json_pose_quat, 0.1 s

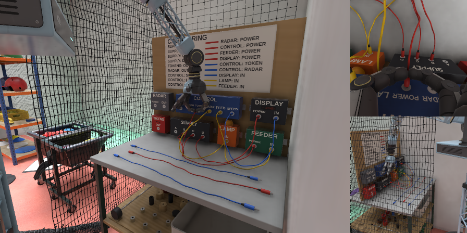R 709 380 196, 9 4 -99, -62 79 -3, 0, tips 0 -13 159, 30 123 158, 0 8 161, -30 123 158. Base. Camera 228 -478 390, 38 90 -22, 92 -39 0
{"arm": {"position": [0.709, 0.380, 0.196], "rotation": [0.050, -0.326, 0.944, 0.002], "gripper": 0.000, "thumb": [0.000, -0.013, 0.159], "index": [0.030, 0.123, 0.158], "middle": [0.000, 0.008, 0.161], "ring": [-0.030, 0.123, 0.158]}, "base": [0.000, 0.000, 0.000]}

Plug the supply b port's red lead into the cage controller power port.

{"arm": {"position": [0.715, 0.384, 0.201], "rotation": [0.053, -0.327, 0.944, 0.002], "thumb": [0.000, -0.006, 0.154], "middle": [0.000, -0.002, 0.155], "ring": [-0.030, 0.122, 0.159]}}
